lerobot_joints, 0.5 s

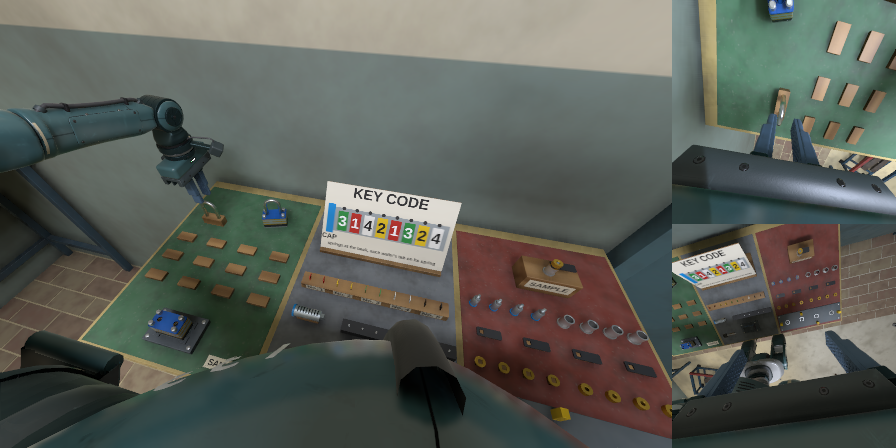R joints 161 46 -122 98 -42 108 -133, 336 -245 1371, 0 0 -100, 0 -100 0, 110. L joints 90 60 -107 68 97 -73 -83, 512 470 962, 1 0 -100, -100 1 -1, 21. Torso joints 484. Base. Head 14 48. Camera 106 19 1410, 65 16 -74, 24 -97 0
{"right_j1.pos": 161.1, "right_j2.pos": 45.8, "right_j3.pos": -121.5, "right_j4.pos": 98.1, "right_j5.pos": -41.6, "right_j6.pos": 108.1, "right_j7.pos": -133.4, "right_grip.pos": 100, "left_j1.pos": 89.9, "left_j2.pos": 60.0, "left_j3.pos": -107.5, "left_j4.pos": 68.3, "left_j5.pos": 96.8, "left_j6.pos": -73.1, "left_j7.pos": -83.3, "left_grip.pos": 19, "t1.pos": 483.7, "forward.pos": 0.0, "left.pos": 0.0, "turn_left.pos": 0.0, "pan.pos": 14.1, "tilt.pos": 48.0}

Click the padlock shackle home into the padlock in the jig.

{"right_j1.pos": 161.2, "right_j2.pos": 45.7, "right_j3.pos": -121.5, "right_j4.pos": 97.9, "right_j5.pos": -41.5, "right_j6.pos": 108.3, "right_j7.pos": -133.5, "right_grip.pos": 100, "left_j1.pos": 87.0, "left_j2.pos": 57.4, "left_j3.pos": -109.5, "left_j4.pos": 63.6, "left_j5.pos": 98.9, "left_j6.pos": -69.0, "left_j7.pos": -85.7, "left_grip.pos": 19, "t1.pos": 482.7, "forward.pos": -0.1, "left.pos": 0.2, "turn_left.pos": 0.0, "pan.pos": 14.0, "tilt.pos": 47.9}
